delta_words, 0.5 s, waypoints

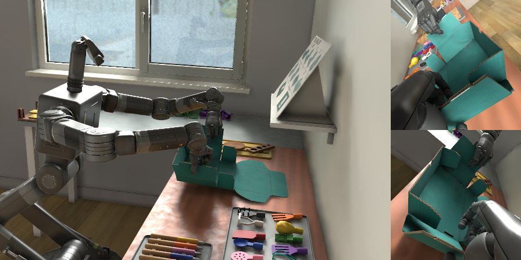R 34 612 1426, 3 99 13, 25 -13 96, 25, tips 20 19 106, 16 75 107, 6 43 75, -10 40 66, -21 38 61. L 89 615 1761, 0 99 -12, 6 12 99, 25, tips 19 -19 106, 16 -75 108, 6 -44 74, -10 -40 66, -21 -39 61. Base. Camera 731, 1 30 95, 100 -4 0

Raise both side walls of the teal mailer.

R up 17 near 2 tipaway 0 open 1t497500500i500500500m501500500r500500501l500499499 L up 17 away 1 tipaway 0 open 1t498500500i500500500m500500500r500500500l500500499 B500500500
